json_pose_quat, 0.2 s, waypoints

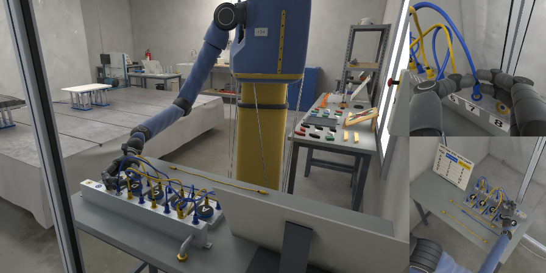R 863 -556 116, 97 14 -18, 13 -99 -7, 2, tips 0 -16 159, 15 5 159, -15 14 161. Base. Camera 1641 -108 605, -93 -15 -34, -16 99 0
{"arm": {"position": [0.863, -0.556, 0.116], "rotation": [0.067, -0.768, -0.026, -0.636], "gripper": 0.002, "thumb": [0.000, -0.016, 0.159], "index": [0.015, 0.005, 0.159], "middle": [-0.015, 0.014, 0.161]}, "base": [0.000, 0.000, 0.000]}

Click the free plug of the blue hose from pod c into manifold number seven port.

{"arm": {"position": [0.862, -0.556, 0.112], "gripper": 0.000, "thumb": [0.000, -0.007, 0.154], "index": [0.015, -0.001, 0.156], "middle": [-0.015, 0.006, 0.157]}}
